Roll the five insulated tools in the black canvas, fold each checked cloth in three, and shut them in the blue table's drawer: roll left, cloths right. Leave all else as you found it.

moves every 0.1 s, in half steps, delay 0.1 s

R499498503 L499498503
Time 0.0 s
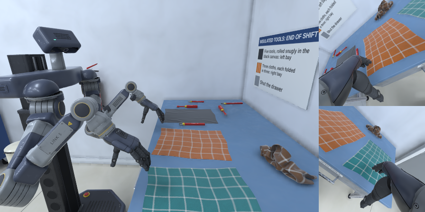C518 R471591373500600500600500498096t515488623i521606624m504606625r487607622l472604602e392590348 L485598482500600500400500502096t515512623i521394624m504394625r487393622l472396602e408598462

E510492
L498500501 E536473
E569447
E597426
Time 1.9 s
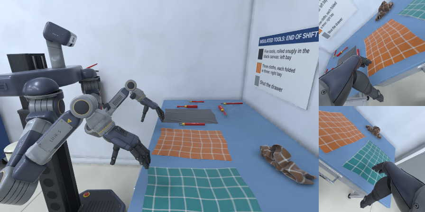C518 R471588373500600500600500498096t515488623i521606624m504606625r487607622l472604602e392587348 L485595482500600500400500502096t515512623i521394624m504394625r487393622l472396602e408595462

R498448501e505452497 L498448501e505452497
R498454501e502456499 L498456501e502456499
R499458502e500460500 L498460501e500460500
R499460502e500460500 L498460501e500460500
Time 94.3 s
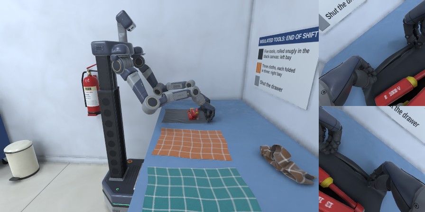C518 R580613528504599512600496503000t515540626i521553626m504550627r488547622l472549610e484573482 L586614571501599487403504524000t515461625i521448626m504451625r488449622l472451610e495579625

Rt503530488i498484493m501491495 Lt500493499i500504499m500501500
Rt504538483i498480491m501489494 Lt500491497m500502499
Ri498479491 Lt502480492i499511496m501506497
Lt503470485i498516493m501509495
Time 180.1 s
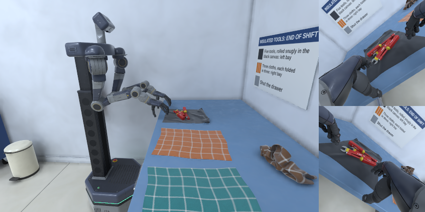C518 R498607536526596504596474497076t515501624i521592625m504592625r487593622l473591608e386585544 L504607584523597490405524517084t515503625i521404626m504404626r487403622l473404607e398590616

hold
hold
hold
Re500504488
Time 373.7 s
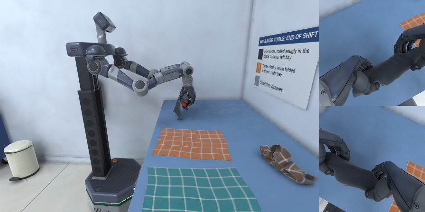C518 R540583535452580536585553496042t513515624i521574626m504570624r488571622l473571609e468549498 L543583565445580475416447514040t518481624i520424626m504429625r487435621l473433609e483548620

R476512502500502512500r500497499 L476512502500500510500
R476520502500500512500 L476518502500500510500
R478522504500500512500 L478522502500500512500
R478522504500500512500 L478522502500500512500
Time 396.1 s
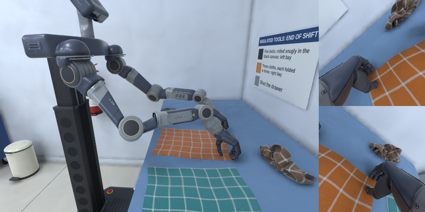C518 R571614418501600504599500484026t515526624i521567625m504567625r488567622l473571610e470569395 L581614475499600497401500515027t515474625i521433625m504432625r488434622l472431609e489564523

R494502501i500495500m500495500r500495500l500495500 L494502503t500494500i500505500m500504500r500506500l500506500
R492502501t500503500i500495500m500495500r500494500l500494500 L494502503i500505500m500504500r500506500l500506500
R492502501t500504500i500495500m500495500r500494500l500494500 L492502503t500494500i500505500m500504501r500506500l500506500
R492502501i500495500m500495500r500494500l500494500 L492502503t500494500i500506500m500504501r500506500l500506500e501500508
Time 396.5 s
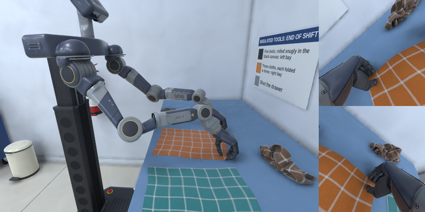C518 R570614418501600504599500484016t515530624i521561626m504561625r488560622l473564610e469570395 L580614475499600497401500515016t515469625i521439626m504437625r488441622l472438609e488565523

R492502501t500503500i500494500m500495500r500494500l500494500 L492502503500502500500t500494500i500506500m500505500r500506499l500506500
R492502501t500504500i500494500m500495500r500494500l500494500 L492504503t500493499i500506499m500506499r500506499l500506500
R492502499i500494500m500495500r500494500l500494500 L490504503t500493499i500506499m500506499r500506500l501506500
R492502499t500504500i500493499m500495500r500494500l500494500 L490504503t500493500i500506500m500505500r500505500l501506500
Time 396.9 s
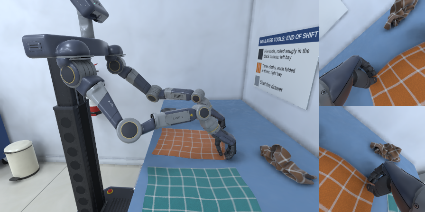C518 R569614418501600504599500484006t515534624i521554626m504554625r487553622l472556610e468571395 L579614475500600496401500516003t515463625i521446625m504444625r487449621l472446610e488566525

R492502501t500504500i500493498m500495500r500495499l500494499 L492504503t500493500i500504500m500505500
Rt500505500m500495500 L492504501t500497499i499500499m500505500
Rt500506500m500495500 Lm500506499
R496504498t500503499i499499499m500499499 Lm500507499
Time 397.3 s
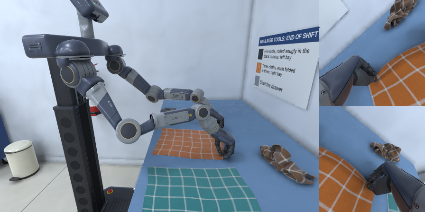C518 R569614418501600504599499484000t515536625i521550625m504550626r487547621l472549609e467571395 L578614475500600496401500516001t515463626i521445626m504448626r487453621l473451610e487567526

Rt501509497i499495498m500497498 Lt501489497i500507498m500501498
Rt501514495i499492497m500495497 Lt501484496i500510498m500502498
Rt501516495i499490497 Lt501481494i499511497m500503497
Lt501482494
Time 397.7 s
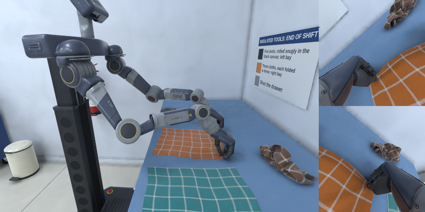C518 R568614418501600504599500484000t515537625i521551626m504548625r487547621l472549609e467571395 L578613475500600496401500516000t515461626i521446626m504447626r487453621l473451610e487567526

hold
hold
R496500498 L496504502
R494496497 L494500501
R492490497498500498500 L490492501500500498500
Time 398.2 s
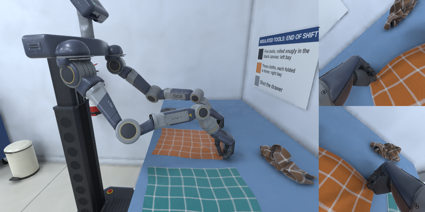C518 R568614418501600504599500484000t515537625i521551626m504548625r487547621l472549609e467572394 L578613475500600496401500516000t515461626i521446626m504447626r487453621l473451610e487567526

R490482497500500496500 L488484499500500496500
R486474497499500494500 L484478500499500494500
R482472498499500492500 L480474502499500492500
R476474500499500490500 L478472502499500490500
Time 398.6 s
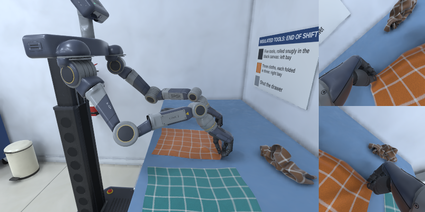C518 R566610417504600503599496484000t515537625i521551626m504548625r487547621l472549609e465573393 L576610475503600496401504516000t515460625i521446626m504447626r487453621l473451610e485569527

R474474503497500490500 L476474504499500490500
R474476505497500490500 L474476505499500490500
R472478505499500488500 L472478505499500490500
R470480505499500488500 L470480505499500488500i500511496
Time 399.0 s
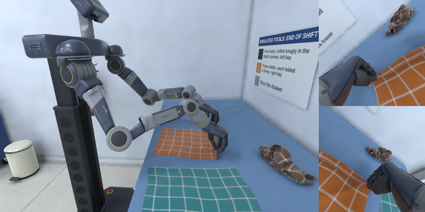C518 R561604418512599502598488484000t515537625i521551626m504548625r487547621l472549609e459577393 L571604475511599495402512516000t515460625i521446626m504447626r487453621l473451610e480573531

R470482505499500488500 L470484505497500488500
R470486505497500488500 L468486505497500488500
R470488505497500486500 L468488505499500488500
R469490507499500486500 L468490505499500486500
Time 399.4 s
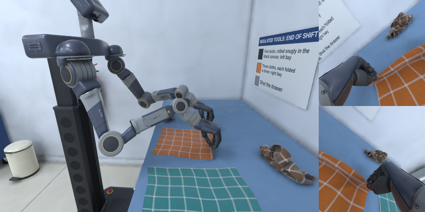C518 R555601419522598500596479485000t515537625i521551626m504548625r487547621l472549609e451582394 L565601477521598493404521515000t516459625i522446627m504448625r487453621l473451610e472579533

R466492505499500488500e457518508 L466492505499500486500
R468492505497500488500 L468492505499500488500
R470494505497500490500 L472494505499500490500
R478498504499500492500 L478496504499500492500
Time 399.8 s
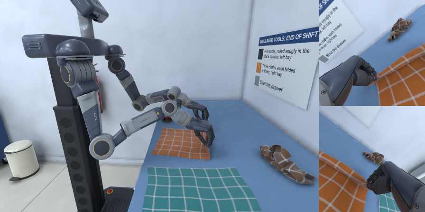C518 R549599420531595499594469485000t515537625i521551626m504548625r487547621l472549609e441587397 L559599478530595492406531515000t516459625i522446627m504448625r487453621l473451610e462584534

R484498502499500494500 L484498502497500494500
L492498501
R496500500 L496500500
Le507498507
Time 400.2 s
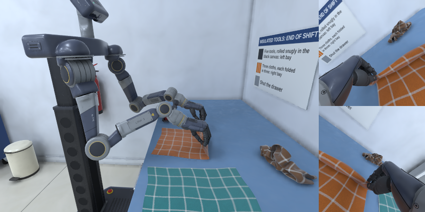C518 R546599420534594498593466485000t515537625i521551626m504548625r487547621l472549609e435589399 L556599478533594491407534515000t516459625i522446627m504448625r487453621l473451610e457586533

hold
hold
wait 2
R498498500
hold
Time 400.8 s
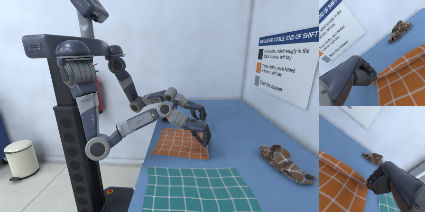C518 R546599420534594498593466485000t515537625i521551626m504548625r487547621l472549609e436589399 L556599478533594491407534515000t516459625i522446627m504448625r487453621l473451610e458586534

Re503496490
Re506492477
Re509488469
Re511486465
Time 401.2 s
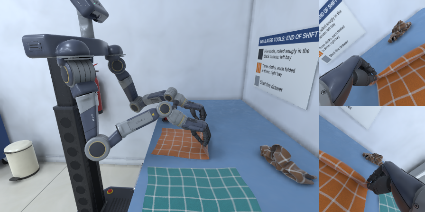C518 R546599420534594498593466485000t515537625i521551626m504548625r487547621l472549609e436588397 L556599478533594491407534515000t516459625i522446627m504448625r487453621l473451610e457586534

Re512486465
R494500501500500498500e502492478 L494500501500500498500
R490500501499500494500e488502497 L490498503499500494500
R482502502499500490500 L482500506499500490500
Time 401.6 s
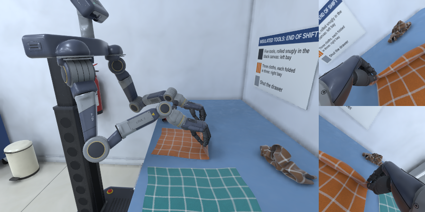C518 R546599420535594498592465485000t515537625i521551626m504548625r487547621l472549609e437586391 L556599478534594491408535515000t516459625i522446627m504448625r487453621l473451610e457586534

R474502503499500486500 L477502506499500486500
R468504503496500482500 L471506509498500482500
R464508504496500480500 L465508510498500478500
R466510505496498480500 L465508508496500478500
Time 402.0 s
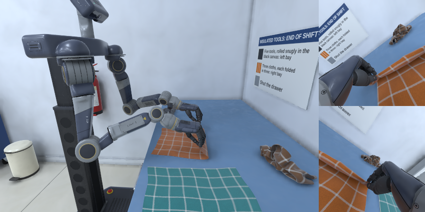C518 R541600421546589497588454486000t515537625i521551626m504548625r487547621l472549609e426590399 L551600479545589490412546514000t516459625i522445627m504448625r487453621l473451610e445590532

R470506505498500478500e424498659 L469510507496500480500
R472506505498500478500e438482639 L473512509498500480500
R468516503496500478500e443474592 L471514509498500478500
R466518499494502477500e447476550 L469516507496500476500
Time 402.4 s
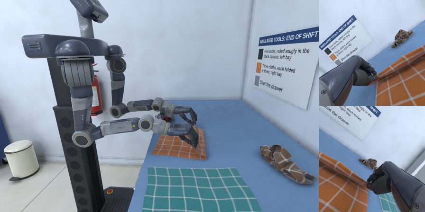C518 R535602422559580495579441487000t515537625i521551626m504548625r487547621l472549609e409590430 L545602481558580487421559513000t516459625i522445627m504448625r487453621l473451610e426592522

R466520501496502476500 L468518505496500476500
R468522501496500478500 L469520507498498476500
R470522501496500478500 L471522509498498478500
R472522501496500478500 L473524507496500480500
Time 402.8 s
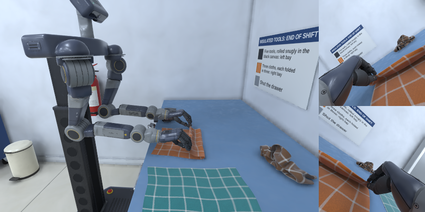C518 R528606423572569492568427489000t515537625i521551626m504548625r487547621l472549609e398586437 L538606482571569486432573511000t516459625i522445627m504448625r487453621l473451610e410589511

R476520502498500484500 L479522506496500484500
R482516502499500488500 L483516508499500488500
R488512501499500492500 L488512505499500492500
R494506499 L492508505500500496500
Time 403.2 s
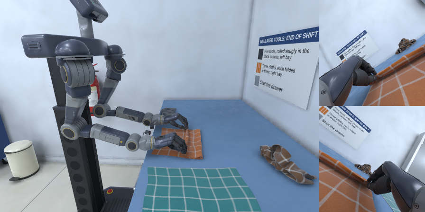C518 R524610423580560491559420491000t515537625i521551626m504548625r487547621l472549609e393584437 L534610482578560484441580510000t516459625i522445627m504448625r487453621l473451610e404586504

R498502498
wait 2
L502498502
R502496498 Li498511496
R502494498500500502500t501512496i499494498m501499499r500503501l500502501 L502496504500500502500t500489496i498508497m501501499r500498500l499497500
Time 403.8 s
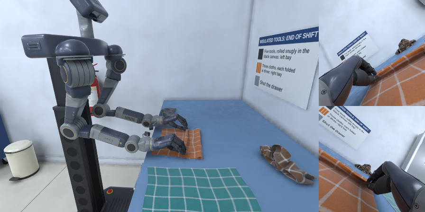C518 R523611424580559491559419491000t515537625i521551626m504548625r487547621l472549609e393584437 L533610482579559484442581510000t516459625i522445627m504448625r487453621l473451610e404585503

R502492498t501506498i500502500m500503499r500506501l500505501 L502494504500500504500t499496498i499503498m500499500r500494500l499495500
R500492498500500504500t500497499i500509500m500511500r500508500l499511501 L500494504500498504500t499506499i500495499m500492500r500491500l498488500
R500494498503500506500t500501499i500505499m500506500r500506500l499507500 L500494504500498504500t499503499i500500499m500497500l501495500
R500496500503500506500t499493500i500511498m500511500r500507499l501507500 L500494500501500506500t499511500i500492499m500491500r500489500l500492500
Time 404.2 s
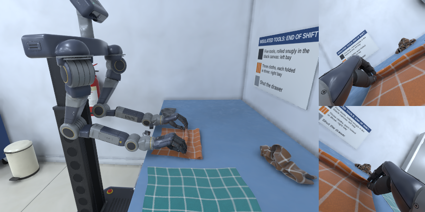C518 R523610423579561491561421491003t515537624i521555626m504555625r487554622l472557610e392584437 L534610483578561485440579510003t516461624i521443626m504444625r487446621l472443610e403585504

R502494502501500506500t500496501i500505500m500504500r500506500l501505499 L500496498501500506500t500505500i500497500m500496500r500495500l501495500
R500496502501500510500t500493500i500507500m500507500r500509500l501506499 L500498500501500510500t500507500i500493500m500493500r500493500l501494500
R498498500501500512500l500506500 L500498500501500512500l500494500
R498496502501500508500t500497500 L498498500501500508500r500496500
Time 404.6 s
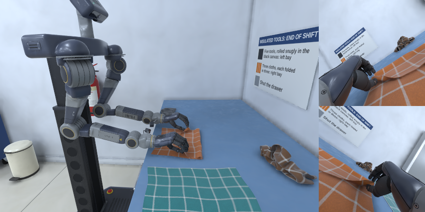C518 R524610423574566492566425490017t515531624i521563625m504563625r487563621l473564609e393584437 L534609483574566485435575511017t515469624i521437625m504437625r487437621l473436610e404586506

Re499502492
L498498500
Re499504488
R498500498
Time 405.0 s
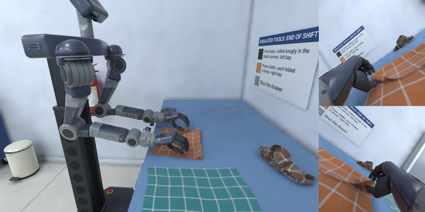C518 R523609423573568492567427490021t515529624i521565625m504565625r487565621l473567609e392584436 L534609483572568485433573511021t515471624i521435625m504435625r487434621l473432610e404586508

Re499502488
hold
Re499502488
hold
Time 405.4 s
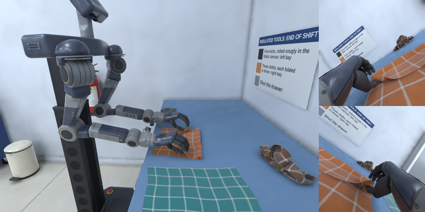C518 R523609423573568492567427490021t515529624i521565625m504565625r487565621l473567609e392584434 L534609483572568485433574511021t515471624i521435625m504435625r487434621l473432610e404586508

Re499504488
hold
Re499502486
hold
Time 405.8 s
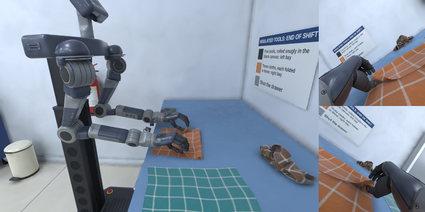C518 R523609423573568492567427490021t515529624i521565625m504565625r487565621l473567609e392585432 L534609483572568485433574511021t515471624i521435625m504435625r487434621l473432610e404586508

Re500504484
Re500504480
Re500504480
Re500502480
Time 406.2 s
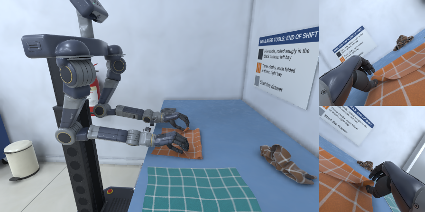C518 R523609423573568492567427490021t515529624i521565625m504565625r487565621l473567609e391586428 L534609483572568485433574511021t515471624i521435625m504435625r487434621l473432610e404586508

Re500502478
Re502502478
Re502504476
Re501504474
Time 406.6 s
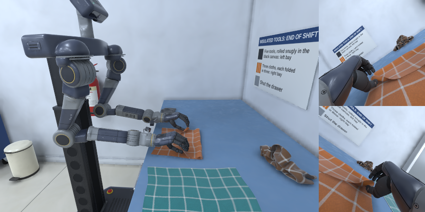C518 R523609423573568492567427490021t515529624i521565625m504565625r487565621l473567609e391586423 L534609483572568485433574511021t515471624i521435625m504435625r487434621l473432610e404586508

Re503502472
Re503502470
R498500500e505502469
Re505502469
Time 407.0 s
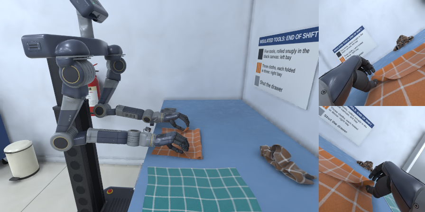C518 R524609423573568492567427490021t515529624i521565625m504565625r487565621l473567609e392587417 L534609483572568485433574511021t515471624i521435625m504435625r487434621l473432610e404586508

Re505500469
Re507500469
Re507500469
Re509500469
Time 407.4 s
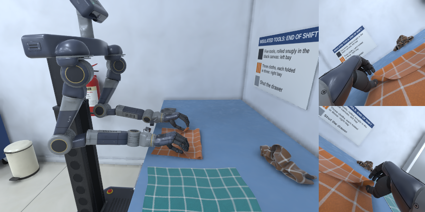C518 R523609423573568492567427490021t515529624i521565625m504565625r487565621l473567609e393587410 L534609483572568485433574511021t515471624i521435625m504435625r487434621l473432610e404586508

R496500498500502504500t500498500i500501500m500501500r500502500l499502500e506500477 L496500500501500506500t500502500i500498500m500499500r500499500l500499500
R492500499504502516500e500500496 L492500503504500516500
R486498501505500526500t500497500i500503500m500503500r500503500l500503500 L486498505504500524500t500503500i500497500m500497500r500497500l500497500
R481496506505500528500m500502500 L481498506503500530500r500498500
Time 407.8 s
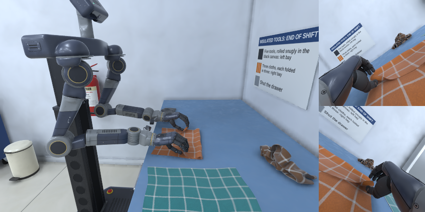C518 R522610423567574493573432488024t515527624i521566625m504566625r487567621l472569609e394587406 L532610483566574486427568512024t515472624i521433625m504434625r487433621l473432610e404587511

R477500506505500530500t500497500i500503500m500503500r500502500l500502500 L476500504505500532500t500503500i500498500m500497500r500497500l500497500
R475502507503498532500t500498500 L476498502505500530500
R473500507503498532500t500498500i500502500m500502500r500502500l500502500 L474498503505500530500t500502500i500498500m500498500r500498500l500498500
R471498507505500526500 L472498503505500526500
